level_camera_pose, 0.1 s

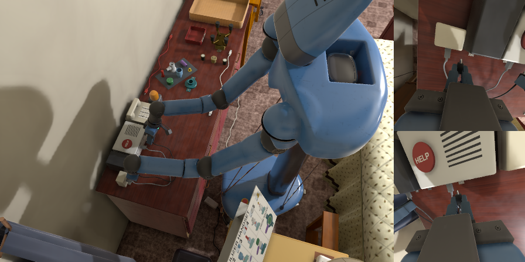R -276 1395 734, -27 93 -24, 32 32 89, 13. L -332 1397 551, -14 98 17, 25 -13 96, 13. Base. Camera 1470, -2 87 49, 100 3 0
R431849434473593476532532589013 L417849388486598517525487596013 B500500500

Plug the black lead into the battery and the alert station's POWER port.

R429849431473593474528534590000 L416849387487598518529487595000
